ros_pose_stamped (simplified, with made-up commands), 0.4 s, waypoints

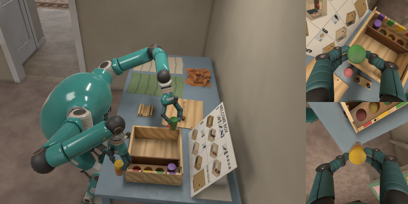R 336 -421 199, 0 0 -100, 94 -35 0, 33, tips 0 -26 145, 12 24 147, -12 25 147. L 547 -103 198, 33 -47 -82, -81 -58 1, 35, tips 0 26 145, 12 -25 146, -12 -27 147. Base. Camera 548 -1059 1090, -9 77 -63, 99 15 4
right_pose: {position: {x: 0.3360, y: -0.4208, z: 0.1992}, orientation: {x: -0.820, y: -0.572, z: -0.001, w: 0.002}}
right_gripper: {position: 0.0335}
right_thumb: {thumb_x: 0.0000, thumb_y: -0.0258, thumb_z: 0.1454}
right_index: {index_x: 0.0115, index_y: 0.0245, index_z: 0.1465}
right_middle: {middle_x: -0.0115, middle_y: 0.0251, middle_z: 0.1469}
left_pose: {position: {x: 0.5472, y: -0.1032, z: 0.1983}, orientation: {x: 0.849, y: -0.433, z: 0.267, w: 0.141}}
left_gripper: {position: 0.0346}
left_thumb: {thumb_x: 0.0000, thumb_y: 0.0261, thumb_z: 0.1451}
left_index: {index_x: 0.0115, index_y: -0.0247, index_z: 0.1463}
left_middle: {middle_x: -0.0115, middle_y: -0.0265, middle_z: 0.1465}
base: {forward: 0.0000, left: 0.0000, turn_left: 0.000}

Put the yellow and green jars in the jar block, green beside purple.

right_pose: {position: {x: 0.3359, y: -0.4206, z: 0.1996}, orientation: {x: -0.820, y: -0.572, z: -0.001, w: 0.002}}
right_gripper: {position: 0.0189}
right_thumb: {thumb_x: 0.0000, thumb_y: -0.0120, thumb_z: 0.1414}
right_index: {index_x: 0.0115, index_y: 0.0149, index_z: 0.1444}
right_middle: {middle_x: -0.0115, middle_y: 0.0133, middle_z: 0.1433}
left_pose: {position: {x: 0.5197, y: -0.2590, z: 0.2006}, orientation: {x: 0.766, y: -0.565, z: 0.243, w: 0.184}}
left_gripper: {position: 0.0198}
left_thumb: {thumb_x: 0.0000, thumb_y: 0.0141, thumb_z: 0.1414}
left_index: {index_x: 0.0115, index_y: -0.0162, index_z: 0.1442}
left_middle: {middle_x: -0.0115, middle_y: -0.0161, middle_z: 0.1440}
